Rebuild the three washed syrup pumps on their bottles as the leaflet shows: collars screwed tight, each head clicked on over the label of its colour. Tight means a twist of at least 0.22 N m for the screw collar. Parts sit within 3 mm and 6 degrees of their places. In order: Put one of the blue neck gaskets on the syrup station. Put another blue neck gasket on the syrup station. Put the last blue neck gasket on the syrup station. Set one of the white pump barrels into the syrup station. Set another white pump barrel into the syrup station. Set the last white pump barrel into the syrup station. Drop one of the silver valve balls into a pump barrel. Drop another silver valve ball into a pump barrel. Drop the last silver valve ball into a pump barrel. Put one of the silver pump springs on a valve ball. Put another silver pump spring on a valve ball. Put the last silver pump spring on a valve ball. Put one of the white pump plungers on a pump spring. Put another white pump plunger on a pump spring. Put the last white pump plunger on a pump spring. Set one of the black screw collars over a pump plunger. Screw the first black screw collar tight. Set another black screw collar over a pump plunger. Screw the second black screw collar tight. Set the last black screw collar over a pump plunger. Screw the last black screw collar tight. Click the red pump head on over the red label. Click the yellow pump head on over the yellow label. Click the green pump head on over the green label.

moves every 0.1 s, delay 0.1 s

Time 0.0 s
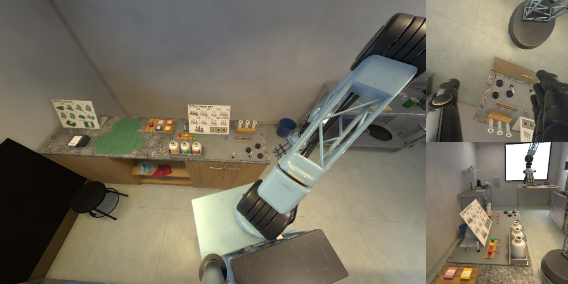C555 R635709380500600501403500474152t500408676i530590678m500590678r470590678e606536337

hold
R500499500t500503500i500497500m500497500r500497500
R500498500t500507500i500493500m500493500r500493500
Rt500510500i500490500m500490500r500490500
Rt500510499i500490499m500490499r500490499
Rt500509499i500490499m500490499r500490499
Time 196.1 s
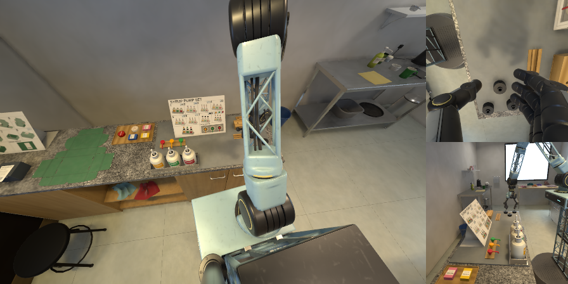C555 R567700395502600505501495600063t500455676i530542678m500542678r470542678e530529352

R538523508499499501500e536520525
R526524506500499501500e530519521
R514524504e523517517
R506519501e515512512
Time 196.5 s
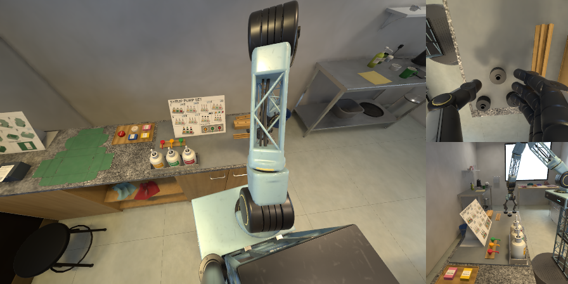C555 R583710399499600504499496600063t500455676i530542678m500542678r470542678e544538363

R501512500e510507507
R499506500e506503503
Re503501500
hold
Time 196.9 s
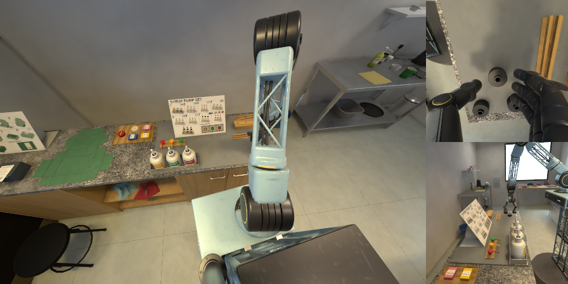C555 R584716399500600504499496600063t500455676i530542678m500542678r470542678e548542367

hold
hold
hold
R499506501
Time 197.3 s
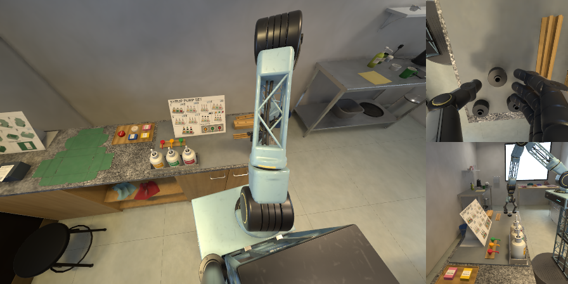C555 R584716399500600504499496600063t500455676i530542678m500542678r470542678e548541366

R499512501
R500520501
R501523501
R501520500
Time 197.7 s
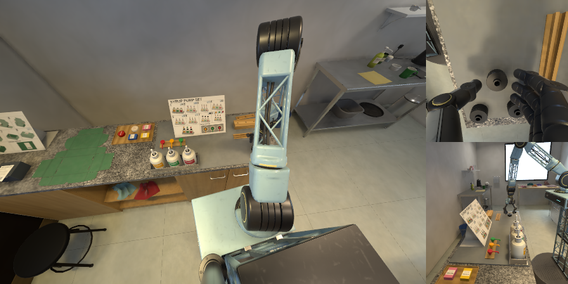C555 R584722400500600504499496600063t500455676i530542678m500542678r470542678e551544369

R500513500
hold
R500501500
hold
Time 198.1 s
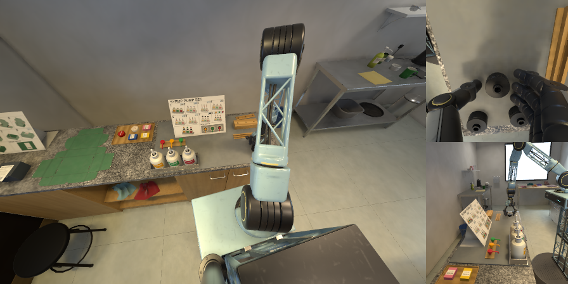C555 R584727400500600504499496600063t500455676i530542678m500542678r470542678e556549372

hold
Rt500502500i500498500m500498500r500498500
Rt500505500i500495500m500495500r500495500
Rt500509500i500491500m500491500r500491500
Rt500511500i500489500m500489500r500489500
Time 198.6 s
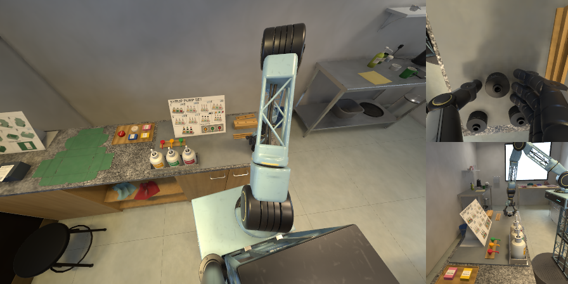C555 R584727400500600504499496600061t500457676i530541678m500541678r470541678e556549372

Rt500508500i500494500m500494500r500494500
Rt500503499i500499499m500499499r500499499
Rt500506498i500500499m500497498r500500499
Rt500508497i500498499m500494498r500498499
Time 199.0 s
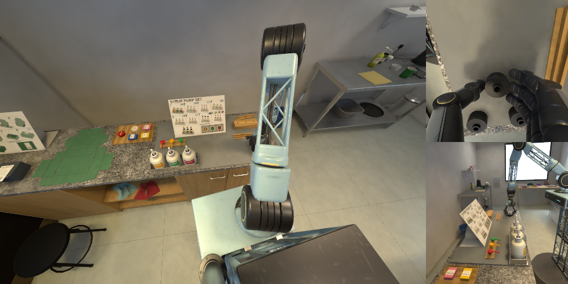C555 R584727400500600504499496600049t500463676i530533678m500536678r470532678e556548372

R500499500
R500495500t500508499i500497500m500491499r500497500
R499490499500499500500t500507499r500497500
R496482498500494500500i500498500m500490499
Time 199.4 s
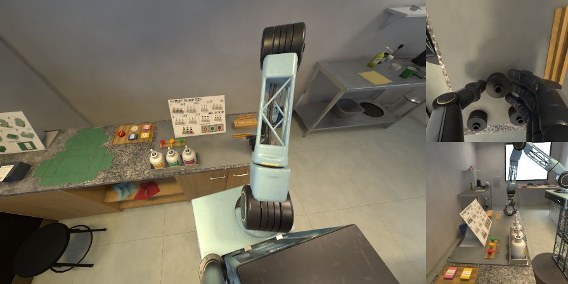C555 R584726400500600504499496600047t500466675i530530677m500537678r470530677e555548372

R492475497499488499500t500507499i500498500m500488498r500498500
R482470495499478499500i500498500r500498500
R472469492499468498500e476473476
R466469490499461498500e475473473
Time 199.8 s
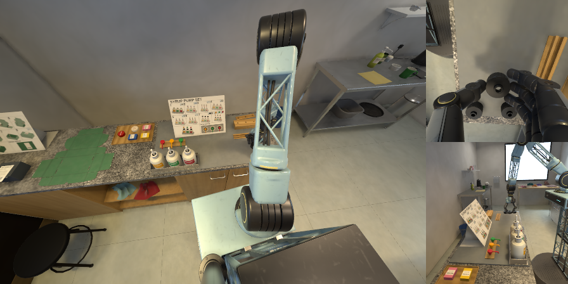C555 R579715398500600504475496597047t500466676i530528677m500536678r470527677e550540365

R460471490499459499500t500509498i500499500m500488498r500499500e474474471
R456473489499459499500
R453474488498459499500
R452475488498460499500
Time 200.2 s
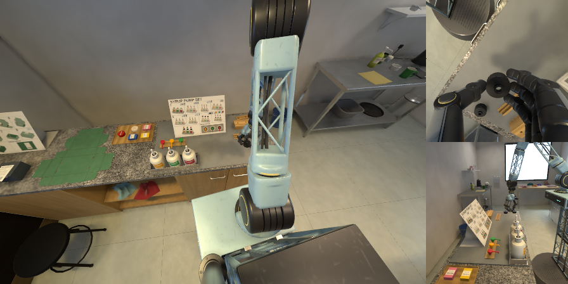C555 R562702393500600503425498566047t500467676i530527677m500537679r470526677e540529353

R451476487499460499500
R451478488499461499500
R451479487498461499500
R449480488498461499500e483486472
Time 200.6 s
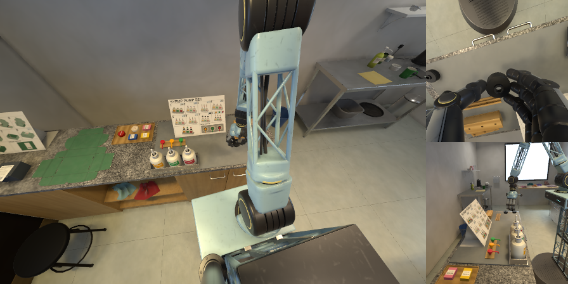C555 R541693388501600502401501513047t500467676i530527677m500537679r470526677e531520339

R449480488499461500500e486487473
R450480487499461500500
R450481487498461500500
R449483488498461500500
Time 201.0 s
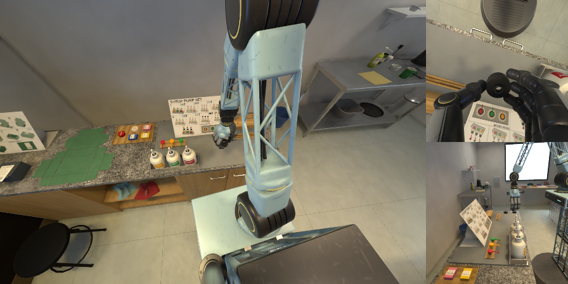C555 R519684383501600501410502456047t500467676i530527677m500537679r470526677e525515327

R449483488498461500500
R449483488498460500500
R449484488498460501500
R449485488498460501500
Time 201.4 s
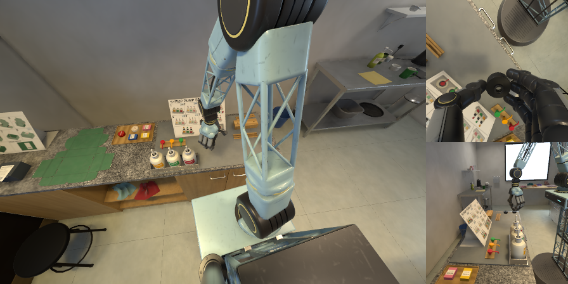C555 R498677377502600500450501413047t500467676i530527677m500537679r470526677e523512320

R450486488498459501500t500508498m500486497e493499493
R451487488498459501500
R453488489498460501500
R457490490498460501500
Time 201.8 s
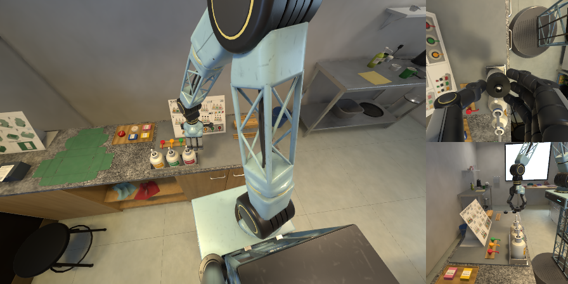C555 R477671372502600499508499400047t500467676i530527677m500537679r470526677e520511317

R461492491499461501500
R467495492499465501500
R475498493498470501500e502505513
R483502496498477501500e507506518
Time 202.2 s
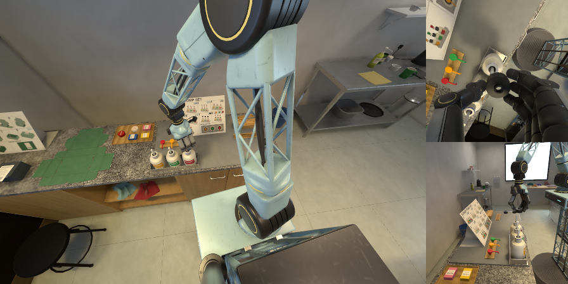C555 R461668368503600498559497419047t500467676i530527677m500537679r470526677e518512319

R490506498499484501500e507507519
R494508499e504506516
R497508499500498501500e502504511
R500506500
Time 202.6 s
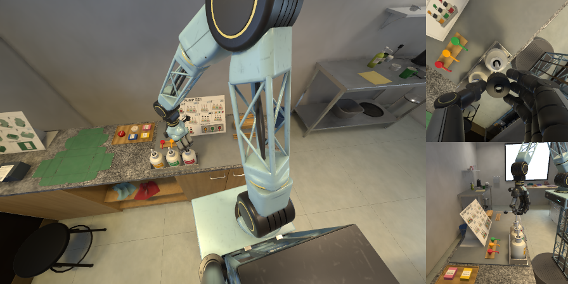C555 R457670367503600498574496432047t500467676i530527677m500537679r470526677e520515326

R501502500
hold
hold
hold
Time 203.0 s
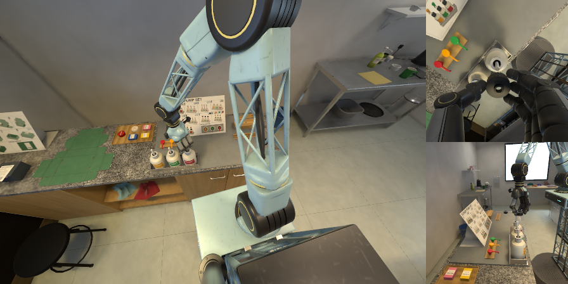C555 R457672367502600498574497432047t500467676i530527677m500537679r470526677e520516327

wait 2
R502501502
R504502505499500499500e505503509
R508505510e508507516
R510509513499500498500e509509521
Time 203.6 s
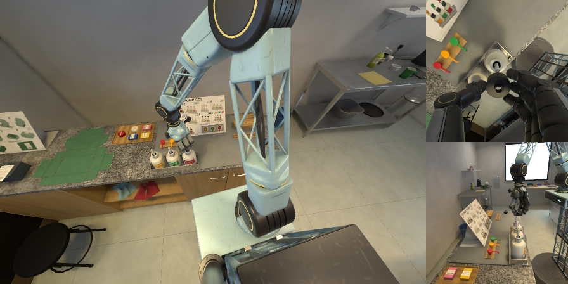C555 R458672368503600497574496432047t500467676i530527677m500537679r470526677e521516329

R509512511e508510522
R506512507e507510521
R503511504500500499500e505509517
R502509501e503508512
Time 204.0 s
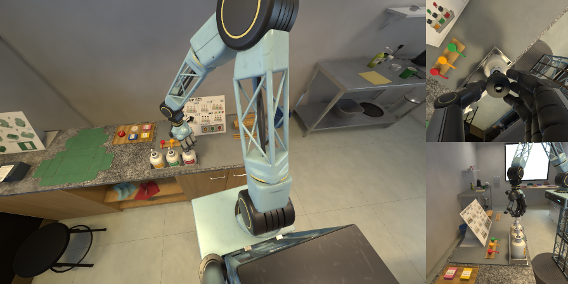C555 R461677372505600496573494432047t500467676i530527677m500537679r470526677e524520338

R500508500500500500500e500506508
R500508500
R500507500
R500506500
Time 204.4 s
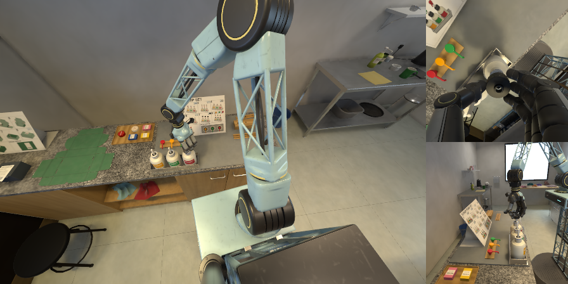C555 R461681373505600496573494432047t500467676i530527677m500537679r470526677e524523342

hold
hold
hold
R500504500
R500509500
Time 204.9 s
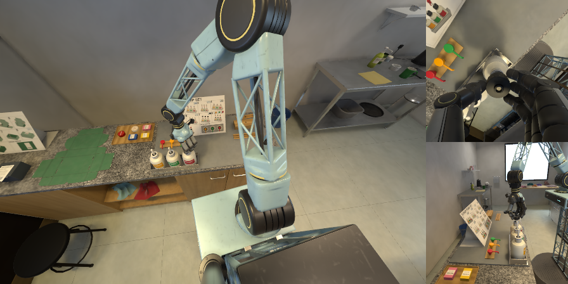C555 R461682373505600496573494432047t500467676i530527677m500537679r470526677e524523343

R500513500
R501513499
R501511499
R501507500
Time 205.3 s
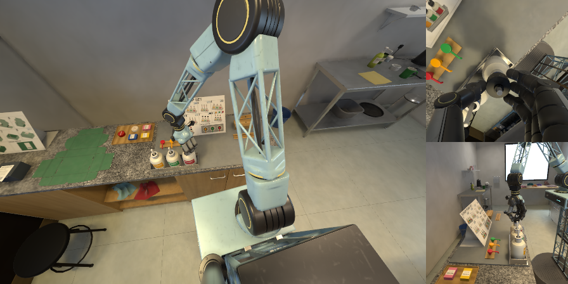C555 R461686372505600496573493432047t500467676i530527677m500537679r470526677e522526345

R500504500
R500501500
hold
hold
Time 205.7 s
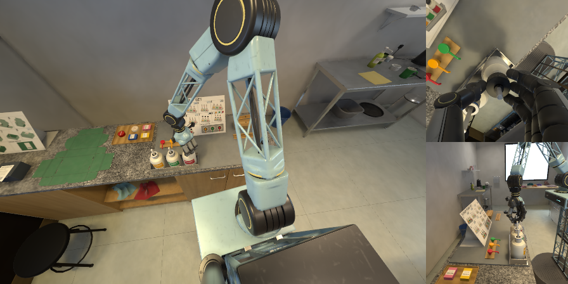C555 R462688373505600496573494432047t500467676i530527677m500537679r470526677e521527347

R500501500t500504500m500493499
R500502500t500501500m500499500
R500502500t500499500i500501500m500501500r500501500
R500502500
R501502500500498501500t500499500i500502500m500501500r500502500
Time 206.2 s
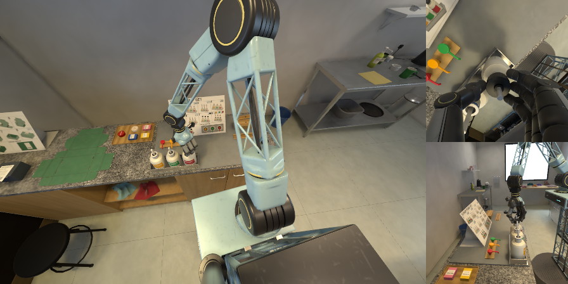C555 R462689373505600496573494432049t500466676i530527677m500538679r470526677e521527347

R501502499500494501500t500499500i500502500r500502500e507502505
R501502499501490502500t500495499i500506500m500505499r500506500e513503508
R502502500502487503500t500493500i500509501r500510501e517504511
R502502499502487503500i500509501r500509501e519505511
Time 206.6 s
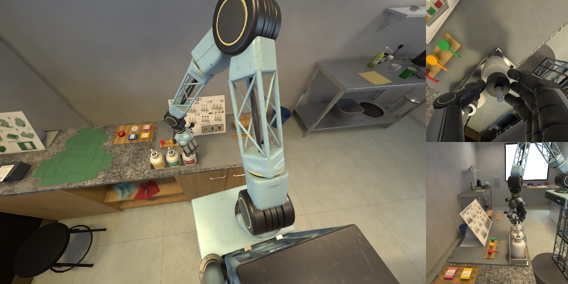C555 R462690372504600497579495438053t500464676i530530677m500540679r470529677e523528349

R502502499501488503500t500497500m500500499r500507501e518506511
R501502499501491502500m500498500e515506510
R501501500501494502500m500497500
R501501500500497501500m500497500
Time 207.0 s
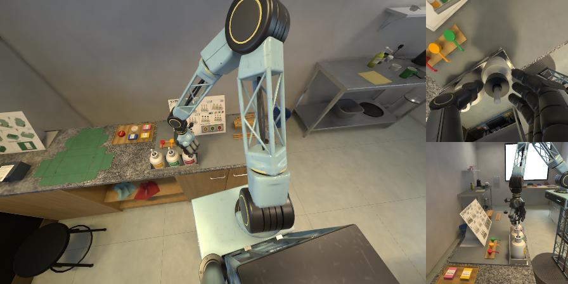C555 R462691372501600500588499453060t500459676i530538678m500542678r470538678e530530353

hold
hold
R500500500500502500500t500502500i500498500m500499500r500498500
R500500500500504500500t500505500i500495500m500495500r500494500
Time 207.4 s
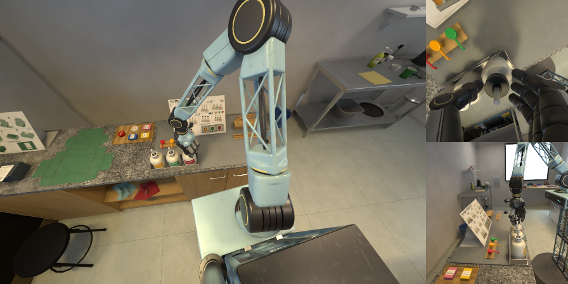C555 R462691372500600500589500455058t500459676i530538678m500540678r470539678e532531354

R500500500500507500500t500508500i500492500m500492500r500491500
R500500500500510500500t500511500i500489500m500490500r500489500
R500500499500517500500t500510500i500495500m500489500r500495500
R500500499500526500500t500499500i500495500m500501500r500495500
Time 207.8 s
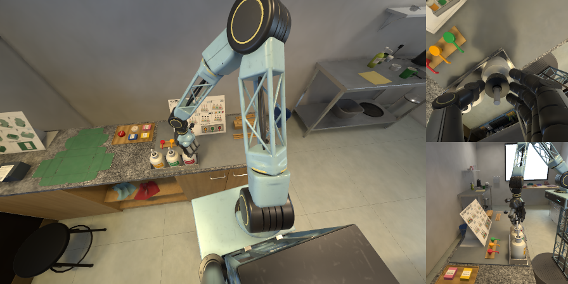C555 R462691372500600500585500447048t500464676i530531678m500535678r470531678e531530353

R500500499500538500500t500503499i500501500m500498500r500500499
R500500499500547500500t500506498i500499499m500497498r500498499
R500500500500552500500t500510497i500498499m500494498r500498499
R501500500500553499500
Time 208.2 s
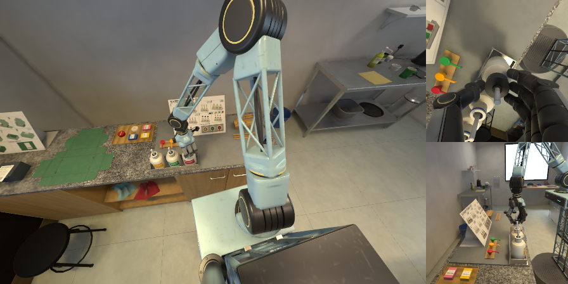C555 R462691372499600500547500412048t500464676i530528678m500535679r470527678e525527348

R501500500500554499500m500494499r500498500
R500500499500555500500
R500500499500556500500t500507499
R500500499500555499500
